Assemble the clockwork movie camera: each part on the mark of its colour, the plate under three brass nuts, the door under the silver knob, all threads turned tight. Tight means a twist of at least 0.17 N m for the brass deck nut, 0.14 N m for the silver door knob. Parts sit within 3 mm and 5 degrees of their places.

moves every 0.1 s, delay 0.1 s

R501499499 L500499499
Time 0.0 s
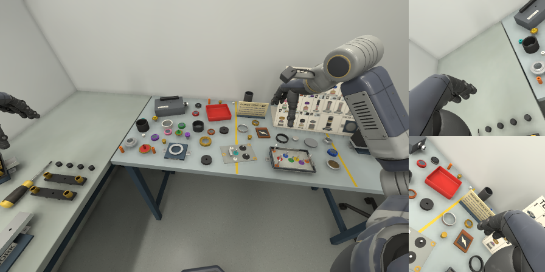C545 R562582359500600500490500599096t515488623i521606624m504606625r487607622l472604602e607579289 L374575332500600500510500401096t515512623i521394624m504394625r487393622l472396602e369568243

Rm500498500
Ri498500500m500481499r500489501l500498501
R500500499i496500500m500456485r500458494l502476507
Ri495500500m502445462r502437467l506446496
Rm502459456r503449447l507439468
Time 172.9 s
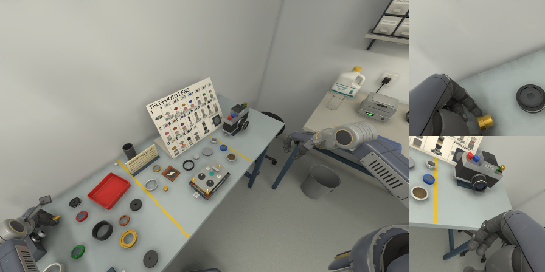C545 R584628352500600500473500596021t514529624i523564625m507565625r490540566l479539560e619584254 L350671307511598518585500448009t515470624i516437625m506457574r490460566l478461560e422633230

Li500503499l500500499
Lt501494499i501507498m500500497r500500497l501500497
hold
Lt501493498i501507498m500500497r500500497
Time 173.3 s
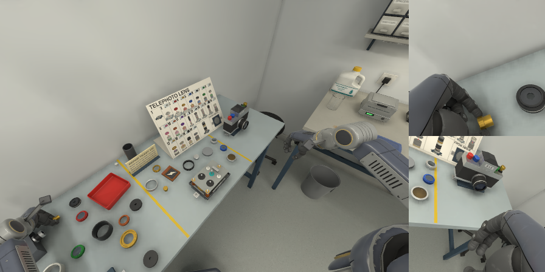C545 R584628352500600500473500596021t514529624i523564625m507565625r490540566l479539560e619584254 L350671307511598518585500448008t515470624i515438625m506456572r490460564l479461558e422633230

Li501507498m500500497r500500497l501500497
Lm500500497
Lm500500497r500500497
Lm500500497r500500497l500499498
hold
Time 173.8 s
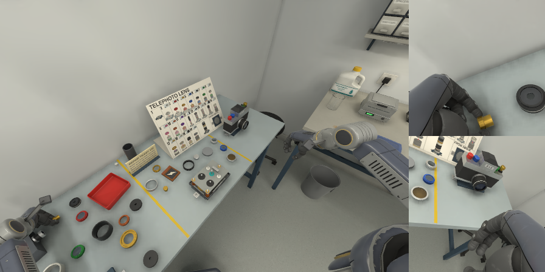C545 R584628352500600500473500596021t514529624i523564625m507565625r490540566l479539560e619584254 L350671306511598518585500448008t515470624i515438625m507456568r490460560l479461555e422633230

Lm500500497r500499498
Ll500499499
hold
Lm500499499r499499499l500499499
hold
L500499499
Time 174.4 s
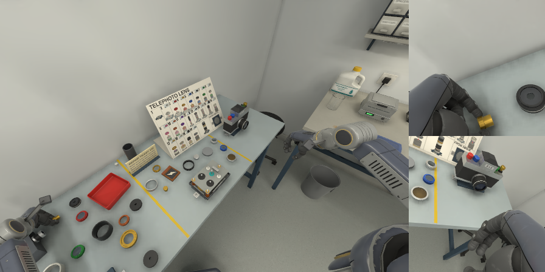C545 R584628352500600500473500596021t514529624i523564625m507565625r490540566l479539560e619584254 L350671306511598518585500448008t515470624i515438625m507455564r490459558l479459552e422633230

L500494499
L500487499
L504477501498502501500
L511469503497505502500
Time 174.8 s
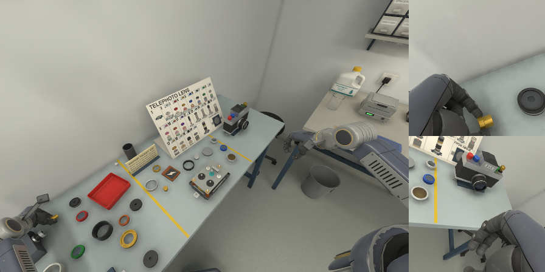C545 R584628352500600500473500596021t514529624i523564625m507565625r490540566l479539560e619584254 L351666307510598517585500447008t515470624i515438625m507455564r490459557l478459552e421633230

L523467506495509503500
L534468510493514505500e495499500
L540474512491516507500e497499500
L542480512491517508500e500500502
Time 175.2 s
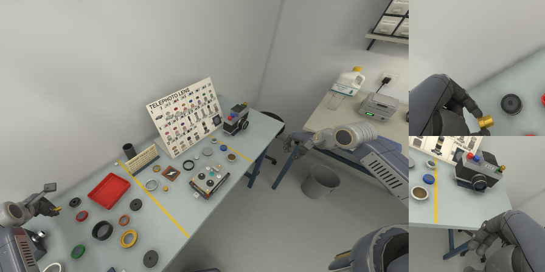C545 R584628352500600500473500596021t514529624i523564625m507565625r490540566l479539560e619584254 L362653310506600507575501434008t515470624i515438625m507455564r490459557l478459552e420632230

L543485512492518508500e502501503
L544488512492518509500e503502503
L544491512493518510500e504502504
L544492512494518510500e505501504
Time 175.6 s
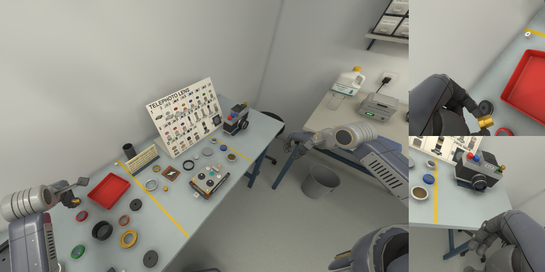C545 R584627352500600500473500596021t514529624i523564625m507565625r490540566l479539560e619584254 L383646315489599494552500415008t515470624i515438625m507455564r490459557l478459552e422633231

L545493511494518510500e505501504
L545495511495518511500e505501504
L544497511496518511500
L544497510497518511500
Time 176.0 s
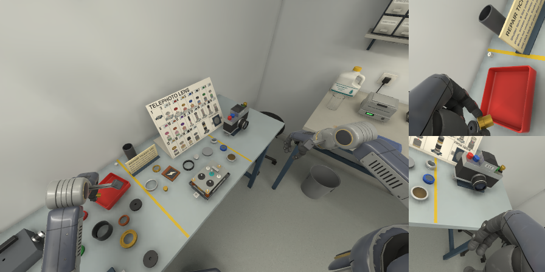C545 R584628352500600500473500596021t514529624i523564625m507565625r490540566l479539560e619584254 L402644321470595492527500404008t515470624i515438625m507455564r490459557l478459552e425634233

L545498510498518512500
L545499510499518512500e502500504
L544499510499518512500
L543500509500518512500
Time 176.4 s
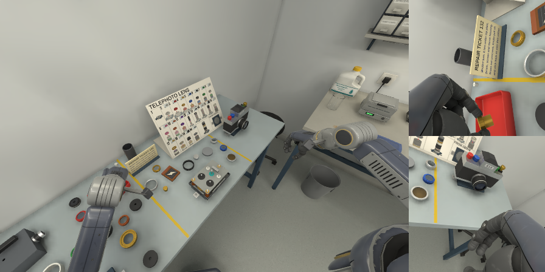C545 R584628352500600500473500596021t514529624i523564625m507565625r490540566l479539560e619584254 L421643326451587500499500400008t515470624i515438625m507455564r490459557l478459552e426634234

L544502509501518512500
L543502509502518512500
L543502509503518511500e494498509
L543503508504518511500
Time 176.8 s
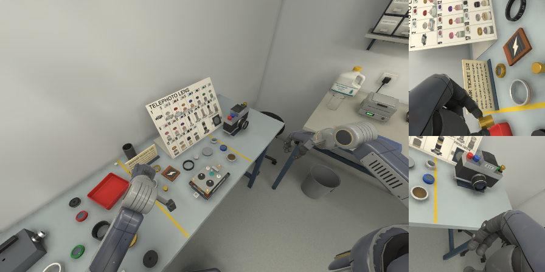C545 R584628352500600500473500596021t514529624i523564625m507565625r490540566l479539560e619584254 L440644331438577518472500404008t515470624i515438625m507455564r490459557l478459552e425634237

L543504508505518511500
L542505508505518511500
L542505508506518511500
L541506508507518510500
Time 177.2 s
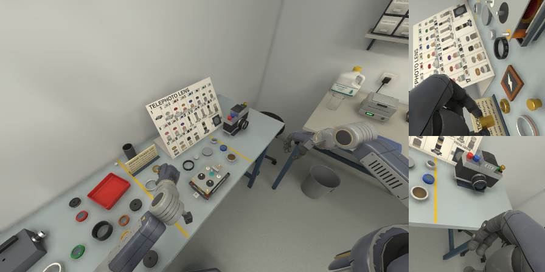C545 R584628352500600500473500596021t514529624i523564625m507565625r490540566l479539560e619584254 L460645336434563541447500415008t515470624i515438625m507455564r490459557l478459552e425634242

L541507509507518509500
L540508509508518509500
L537510507508517508500t499493498r500499500
L532511506507515506500
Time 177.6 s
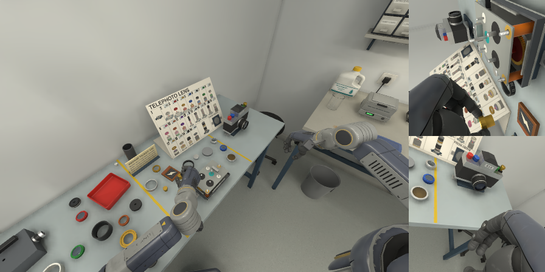C545 R584628352500600500473500596021t514529624i523564625m507565625r490540566l479539560e619584254 L476648340439549562428499430008t515470624i515438625m507455564r490459557l478459552e425633246

L524511505506511504500
L516511503504508502500
L508507501502504501500
hold
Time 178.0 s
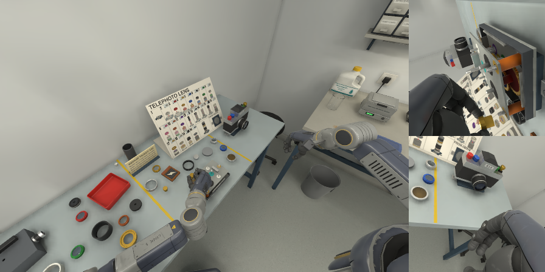C545 R584628352500600500473500596021t514529624i523564625m507565625r490540566l479539560e619584254 L486653343447541574419500442008t514469624i515438625m507455564r490458558l479459552e425633250

hold
hold
Lt502493498
hold
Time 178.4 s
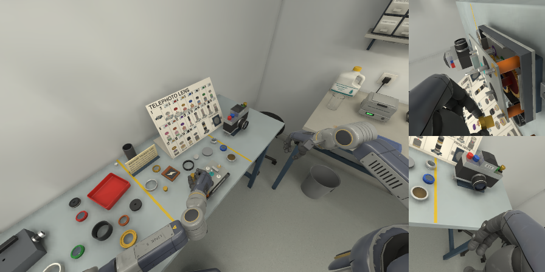C545 R584628352500600500473500596021t514529624i523564625m507565625r490540566l479539560e619584254 L487653343447541574419500442008t514469624i515438625m507455564r490458558l479459552e425632251

L498499499
hold
hold
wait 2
L500501498
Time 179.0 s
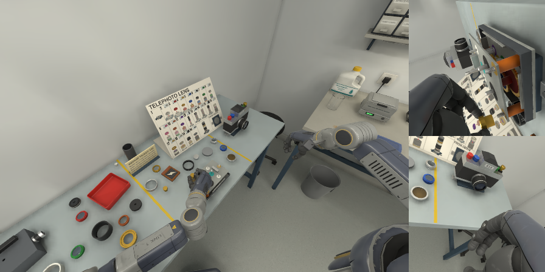C545 R584628352500600500473500596021t514529624i523564625m507565625r490540566l479539560e619584254 L486653343447541574419500442008t515469624i515438625m507455564r490458558l479459552e425632250

L501503498
L500504499
L499504499e498499503
L499504499
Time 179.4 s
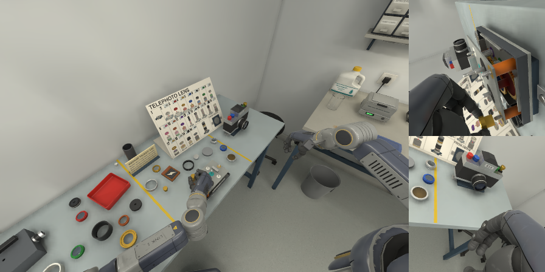C545 R584628352500600500473500596021t514529624i523564625m507565625r490540566l479539560e619584254 L487655343447541574419500442008t515469624i515438625m507455564r490458558l479459552e425632251

L499503499
L498502499
L498502499
L499502499
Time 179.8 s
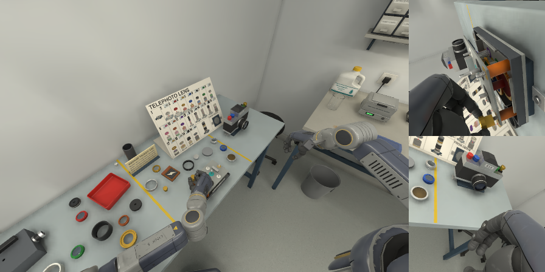C545 R584628352500600500473500596021t514529624i523564625m507565625r490540566l479539560e619584254 L486656343447541574419500442008t515469624i515438625m507455564r490458558l479459552e425632251

L499502498
Lt499493498
hold
L499500499
hold
Lt500494499i501507499
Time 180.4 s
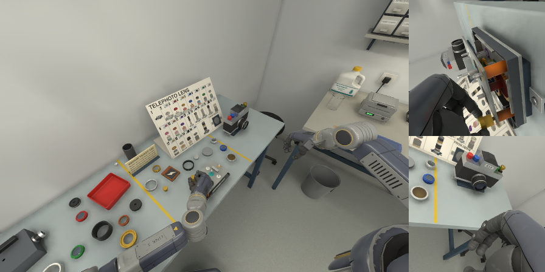C545 R584628352500600500473500596021t514529624i523564625m507565625r490540566l479539560e619584254 L486657343447541574419500442008t515469624i515438625m507455564r490458558l479459552e425632251

Lt500497499i500503499
Lt500501500i500499500
Lt500502500i500498500
Lt500503500i500497500
Lt500504500i500496500
Li500496500m500500502r500501501l500501501
Li500497500m500501505r500500503l500500503
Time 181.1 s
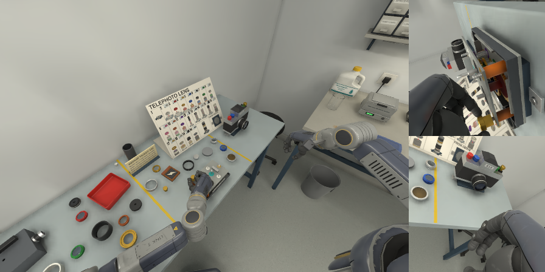C545 R584628352500600500473500596021t514529624i523564625m507565625r490540566l479539560e619584254 L486657343447541574419500442014t514473624i515434625m507455564r490458558l479459552e425632251

Lt501501500i500498500m500500506r500500504l500501503
Lr500501503
Lt501501501m500500502r500500502l500501502
Lm499500502r500500502
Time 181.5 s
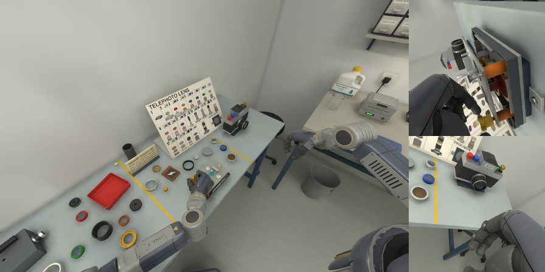C545 R584628352500600500473500596021t514529624i523564625m507565625r490540566l479539560e619584254 L486657343447541574419500442017t515475624i515431626m507455570r490458561l478460555e425632251

Lr500500502l500500502
L499499499498500498500m500500502r500500502
L499499499495500496500m500500502r500500502l501500502
L498498500491500493500
L498497501487500491500m500500501
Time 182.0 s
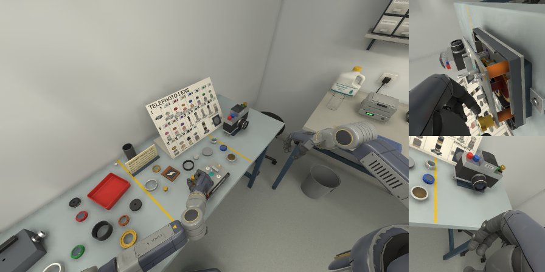C545 R584628352500600500473500596021t514529624i523564625m507565625r490540566l479539560e619584254 L486657343449547572419500442017t515475625i515431626m506456573r490459564l478460558e424632251

L497497501485500489500m500501501r500501501l500501501
L498497501485500489500
L498497501485500489500r500501501
L498498501485500488500
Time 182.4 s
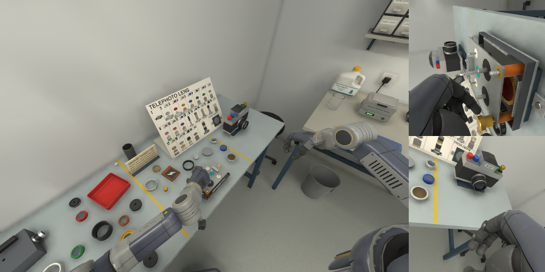C545 R584628352500600500473500596021t514529624i523564625m507565625r490540566l479539560e619584254 L486657343458569559419500442017t515475625i515431626m506457574r490459566l478461559e422630256

L497498501485500488500
L498498501485500489500
L498498501484500489500
L498499501484500489500
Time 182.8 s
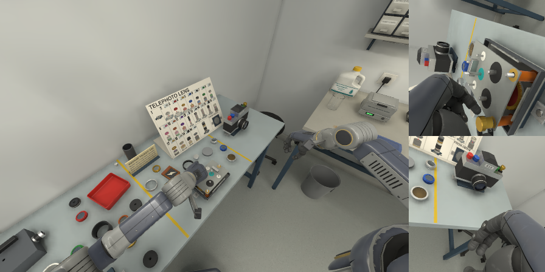C545 R584628352500600500473500596021t514529624i523564625m507565625r490540566l479539560e619584254 L486657343471587540419500442017t515475625i515431626m506457574r490460566l478461559e419627263

L497499501485500489500
L497499501485500488500e491490515
L497499502485500488500
L497499502485500489500
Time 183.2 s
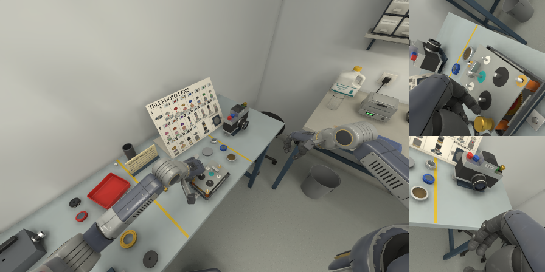C545 R584628352500600500473500596021t514529624i523564625m507565625r490540566l479539560e619584254 L486656344487597518419500442017t515475625i515431626m506457574r490460566l478461559e415623269

L498499501487500490500
L499499501490500492500
L499499500494500496500
hold
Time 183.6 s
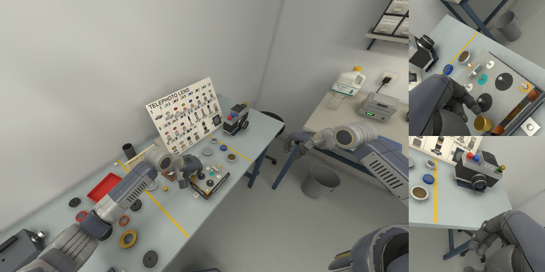C545 R584627352500600500473500596021t514529624i523564625m507565625r490540566l479539560e619583254 L486656344500600501418500442017t515475625i515431626m506457574r490460566l478461559e415620272

hold
hold
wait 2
L500501498
hold
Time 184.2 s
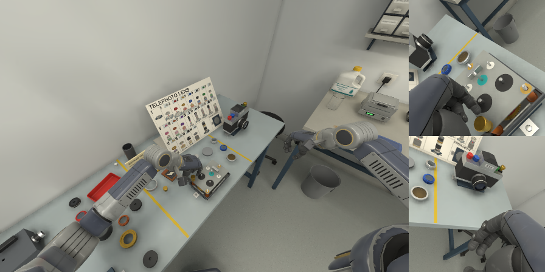C545 R584627352500600500473500596021t514529624i523564625m507565625r490540566l479539560e619583254 L486656344500600500419500442017t515475625i515431626m506457574r490460566l478461559e415620272

hold
Lt500497500i500502500
Lt500494500i500505500
Lt500494500i500505500
L499499499t500494500i500506500
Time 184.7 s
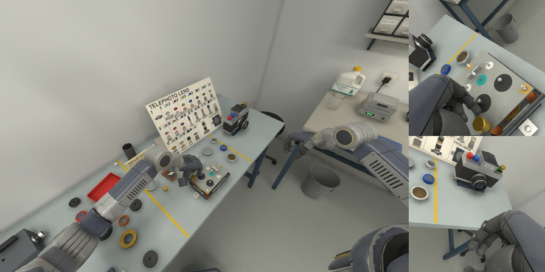C545 R584627352500600500473500596021t514529624i523564625m507565625r490540566l479539560e619583254 L486657344500600500418500442012t515472625i515433626m506457574r490460566l478461559e415620272

Lt500499500i500506500
Li500506500
Lt500496499i500502499
Lt500490498i501505498m500500499r500500499l501500499
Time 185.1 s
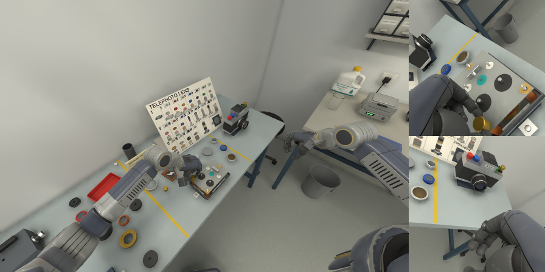C545 R584627352500600500473500596021t514529624i523564625m507565625r490540566l479539560e619583254 L486657344500600500418500442009t515471625i515438626m506457574r490460566l478461559e415620272

Lt500488497i501507498m500500497r500500497l501499497
Li501507498
Lt500490497m500500497r500500497l501500497
Lm500500497r500500497l500500498
Lm500500497l500500498
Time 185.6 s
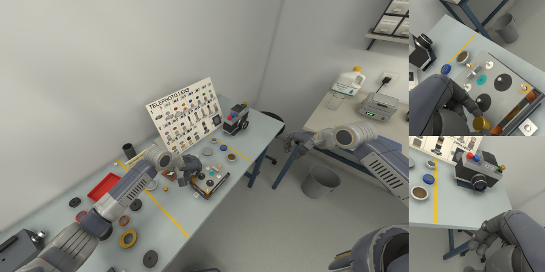C545 R584627352500600500473500596021t514529624i523564625m507565625r490540566l479539560e619583254 L486657344500600500419500442007t515470625i515439625m506456569r490460561l479460555e415620272

Lm500500497r500500497l500500498
hold
Lm500500497r500499498l500499498
hold
hold
Lm500499498r500499499l500499499
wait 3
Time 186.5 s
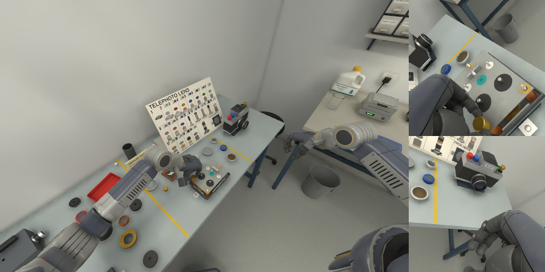C545 R584627352500600500473500596021t514529624i523564625m507565625r490540566l479539560e619583254 L486657344500600500419500442008t515470625i516439626m507455564r490458558l478459552e415620272

hold
Lt501494499i501505499m500500501r500500501l500500501
Lt500503500i500497500m500500502r500500502
Lt500505500i500495500m500500503r500501503l500501502
Lm500500503
Lt501502500i499497500r500500502l501501502
Lm500500502r500500502
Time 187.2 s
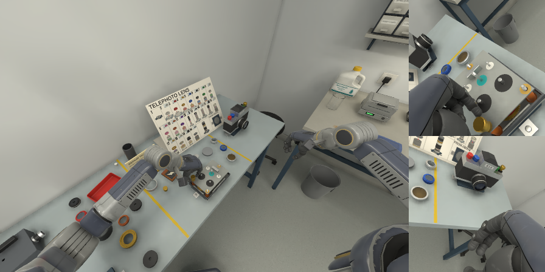C545 R584627352500600500473500596021t514529624i523564625m507565625r490540566l479539560e619583254 L486657344500600500418500442015t515474625i515434626m507455568r490459561l478460554e415620272

Ll500500502
Lt501497500i500504500m500500502
Lt501492499i501508499r500500501l500500501
Lt501488498i502512498r500500501
Lt498490498i502510498
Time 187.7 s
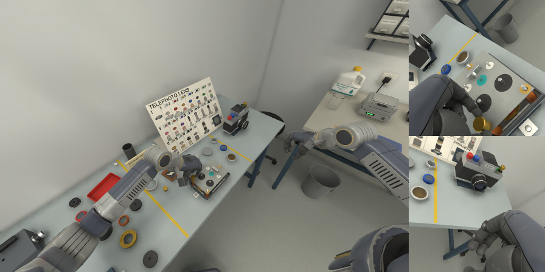C545 R584627352500600500473500596021t514529624i523564625m507565625r490540566l479539560e619583254 L486657344500600500418500442009t517470625i516439625m507456570r490459563l478460556e415620272

Li501509498m500500501r500500501
Lt497491498i502509498l500500501
Lt496490498i503509497
Lt495489498i504509497
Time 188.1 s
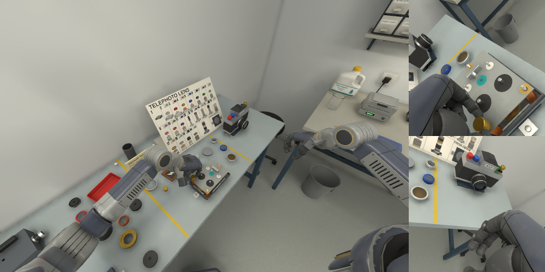C545 R584627352500600500473500596021t514529624i523564625m507565625r490540566l479539560e619584254 L486657344500600500419500442008t514470625i517439626m507456571r490459564l478460557e415620272

Lt496488498i505510497
Lt496487498
Lt498487498i503511497
Lt499487498
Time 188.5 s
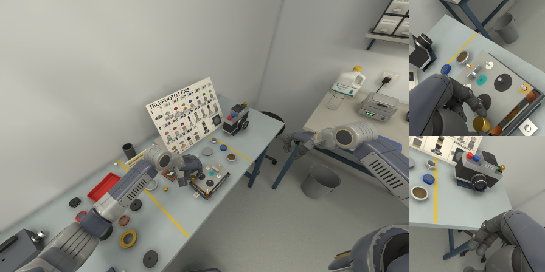C545 R584627352500600500473500596021t514529624i523564625m507565625r490540566l479539560e619584254 L486657344500600500419499442004t507468625i524442625m507456571r490459564l478460557e415620272

Lt496496499i503502500
Lt495499500i504499501
Lt495500500i504497501
Lt499503500i501496500
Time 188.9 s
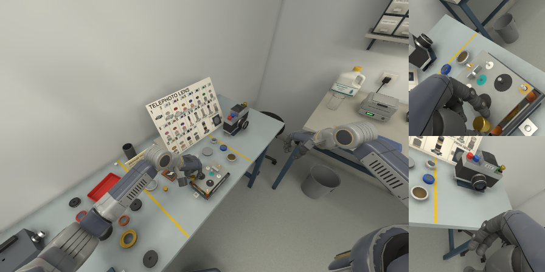C545 R584627352500600500473500596021t514529624i523564625m507565625r490540566l479539560e619583254 L486657344500600500419500442003t500467625i529443626m507456571r490459564l478460557e415620272

Lt506506500i495493500r500500501
Lt512507500i489493500
Lt515506500i487495500
Lt510501499i491499499
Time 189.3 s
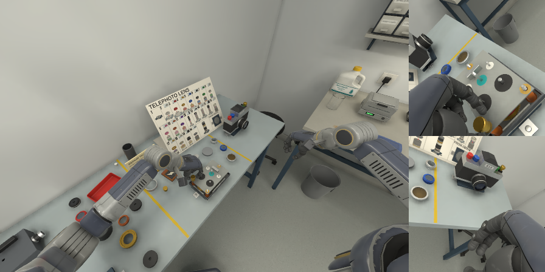C545 R584627352500600500473500596021t514529624i523564625m507565625r490540566l479539560e619583254 L486657344500600500418500442013t511473625i519435626m507456571r490459565l478460557e415620272

Lt506495499i497505499
Lt502490498i501510498
Lt500489498i501511498
Lt498491498i501509498
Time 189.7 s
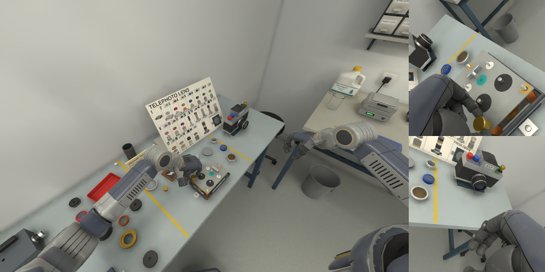C545 R584627352500600500473500596021t514529624i523564625m507565625r490540566l479539560e619583254 L486657344500600500418500442008t516470625i516439625m507456571r490459565l478460557e415620272

Lt497491498
Lt497490498i503509498
Lt496489498i504509498
Lt496488498i505510497
Lt496488498i504510497
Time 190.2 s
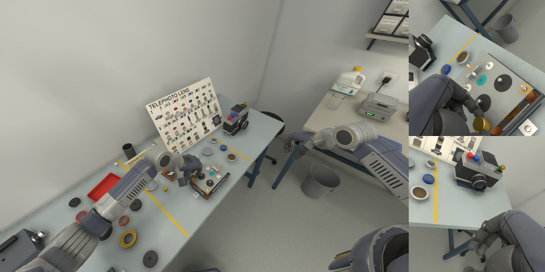C545 R584627352500600500473500596021t514529624i523564625m507565625r490540566l479539560e619584254 L486657344500600500419500442007t512470625i519440626m507456571r490459565l478460557e415620272

Lt497487498i503511497
Lt498487498i502511497
hold
Lt495497499i503500500
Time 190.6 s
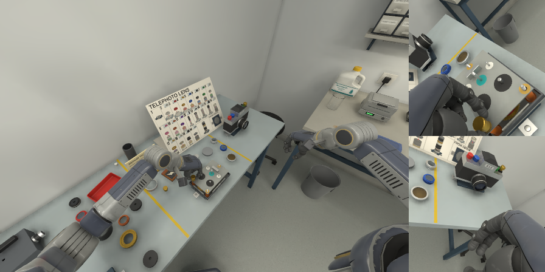C545 R584627352500600500473500596021t514529624i523564625m507565625r490540566l479539560e619584254 L486657344500600500419500442003t506467625i526444625m507456571r490459565l478460557e415620272

Lt494500499i504497500
Lt496501500i503496501
Lt502505500i498494500
Lt510507500i491492500
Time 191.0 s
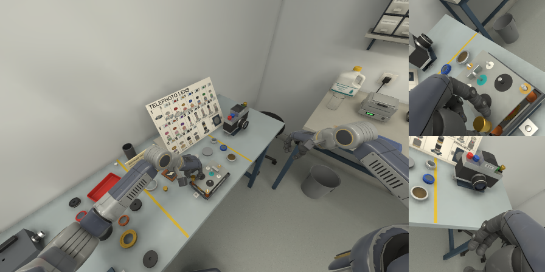C545 R584628352500600500473500596021t514529624i523564625m507565625r490540566l479539560e619583254 L486657344500600500419500442004t500467625i530441626m507456571r490459565l478460557e415620272

Lt515507500i487493500
Lt513503500i489497500
Lt507498499i494503499
Lt503492499i499509499
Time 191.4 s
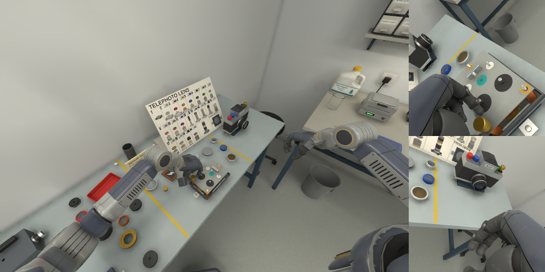C545 R584627352500600500473500596021t514529624i523564625m507565625r490540566l479539560e619583254 L486657344500600500418500442014t515473625i516434626m507456571r490459565l478460557e415620272

Lt501489498i501511498
Lt498490498i501510498
hold
Lt497491498i503509498
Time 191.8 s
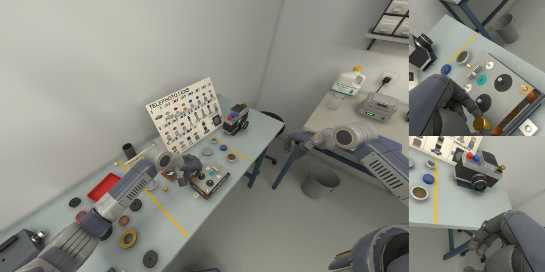C545 R584627352500600500473500596021t514529624i523564625m507565625r490540566l479539560e619583254 L486657344500600500418500442008t515470625i515439625m507456571r490459565l478460557e415620272

Lt496490498i504509498
Lt496489498i505510497
Lt495488498i504510497
Lt496487498i503510497
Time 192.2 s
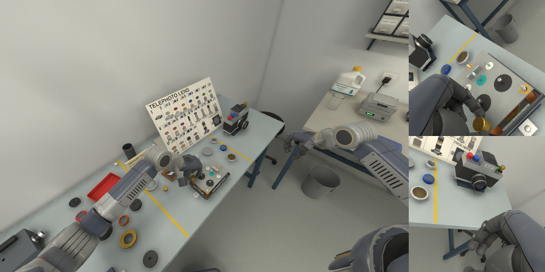C545 R584627352500600500473500596021t514529624i523564625m507565625r490540566l479539560e619584254 L486657344500600500419500442007t511470625i521441626m507456571r490459565l478460557e415620272

Lt497487498i502510497
Lt499487498i501510497
Lt495496499i503501500
Lt495499499i505498500
